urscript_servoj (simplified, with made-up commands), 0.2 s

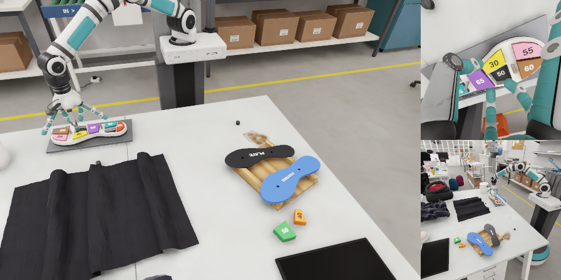R joints 53 52 70 0 58 116, 462 -531 110, 0 0 -100, -98 -19 0, 48, tips 0 -32 147, 113 -37 129, 19 26 147, -19 26 147, -113 -36 129. Torso joints 715. Base. Camera 1422 -245 765, -72 22 -66, 27 96 2
servoj([0.9217, 0.9102, 1.2208, 0.0034, 1.0087, 2.0257])
rq_move(177)
set_thumb([0.000, -0.032, 0.147])
set_index([0.113, -0.037, 0.129])
set_middle([0.019, 0.026, 0.147])
set_ring([-0.019, 0.026, 0.147])
set_little([-0.113, -0.036, 0.129])
set_torso([0.715])
set_base([0.000, 0.000, 0.0000])

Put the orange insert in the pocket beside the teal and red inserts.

servoj([0.9213, 0.9114, 1.2192, 0.0028, 1.0096, 2.0263])
set_thumb([0.000, -0.033, 0.147])
set_index([0.112, -0.036, 0.130])
set_base([0.024, -0.003, 0.0000])
